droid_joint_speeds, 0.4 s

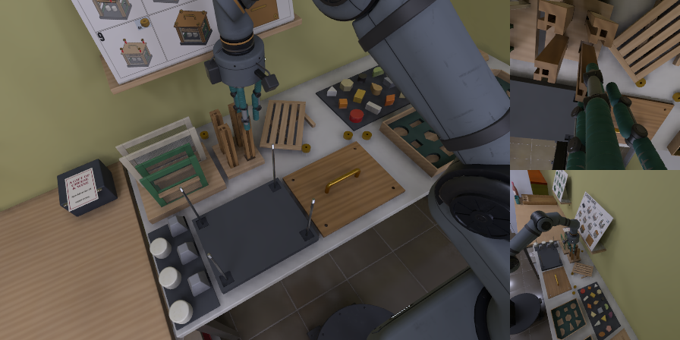R joints 11 -27 47 72 -20 71 -60, 659 100 177, 2 0 -100, 84 -54 2, 29. Torso joints 855. Base. Camera 192 273 670, 53 -19 -82, -46 -89 -9

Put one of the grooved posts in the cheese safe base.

[-0.08, 0.04, -0.53, 0.22, -0.19, 0.42, 1.00, 1.00, 0.000, 0.000, 0.000, 0.000]
